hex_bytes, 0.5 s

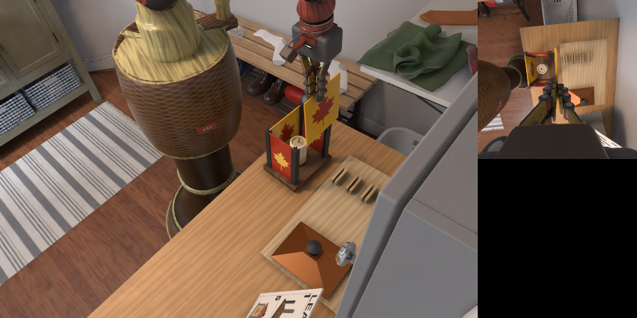R 122 590 653, 7 100 4, 69 -2 -72, 3. Camera 956, -8 78 62, 99 10 0

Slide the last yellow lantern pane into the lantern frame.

7BB73389381C80480DFFF
